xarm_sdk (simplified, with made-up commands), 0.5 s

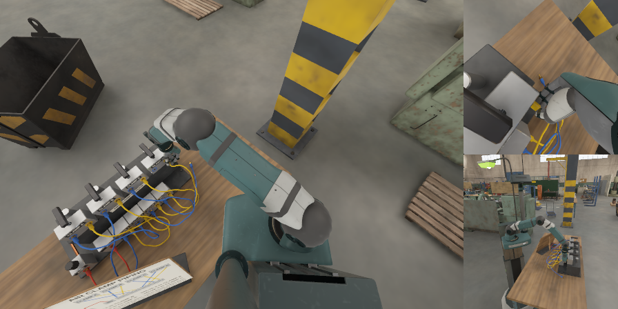R 354 516 1001, -45 40 -80, 58 -55 -60, 5, tips 5 38 123, 20 59 125, 4 56 127. Base. Head 3 63. Camera 1 172 1812, 45 2 -89, 5 -100 0
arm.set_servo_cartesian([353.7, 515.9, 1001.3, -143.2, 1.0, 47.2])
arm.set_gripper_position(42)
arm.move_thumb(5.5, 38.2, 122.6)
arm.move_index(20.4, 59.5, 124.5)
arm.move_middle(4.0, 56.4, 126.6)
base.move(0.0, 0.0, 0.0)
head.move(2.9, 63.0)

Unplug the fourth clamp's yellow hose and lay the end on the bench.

arm.set_servo_cartesian([358.5, 528.0, 1001.9, -143.1, 0.0, 47.1])
arm.set_gripper_position(0)
arm.move_thumb(17.2, 59.5, 114.6)
arm.move_index(20.2, 46.3, 119.1)
arm.move_middle(4.8, 44.3, 120.7)
base.move(-0.2, 0.0, 0.0)
